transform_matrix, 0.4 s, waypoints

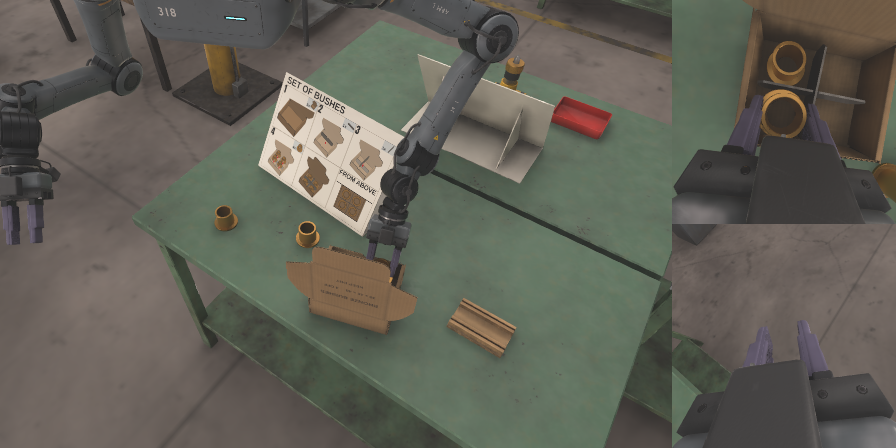R 453 -297 328, 76 20 -61, 26 -97 0, 32. L 248 391 95, 53 -8 -84, -14 -99 0, 47. Base. Camera 923 388 1093, -62 -10 -78, -17 99 1
right matrix: 0.594 0.258 0.762 0.453 0.161 -0.966 0.202 -0.297 0.789 0.002 -0.615 0.328; gripper: 0.032
left matrix: 0.835 -0.140 0.532 0.248 -0.117 -0.990 -0.078 0.391 0.538 0.003 -0.843 0.095; gripper: 0.047
base: 0.000 0.000 0.000

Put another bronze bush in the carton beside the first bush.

right matrix: 0.593 0.259 0.762 0.453 0.160 -0.966 0.203 -0.296 0.789 0.002 -0.614 0.328
left matrix: 0.835 -0.140 0.532 0.247 -0.117 -0.990 -0.077 0.392 0.537 0.002 -0.843 0.049; gripper: 0.037
